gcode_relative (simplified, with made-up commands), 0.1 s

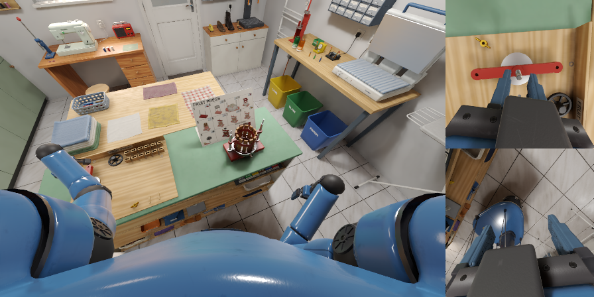R 300 -400 950, 0 0 -100, -34 -94 0, 94. L 402 768 992, -4 34 -94, 99 13 0, 31. Base. Camera 101 1 1704, 56 1 -83, 1 -100 0

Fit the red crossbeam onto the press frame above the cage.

T2 G91 G1 X0.2 Y-0.1 Z-8.4
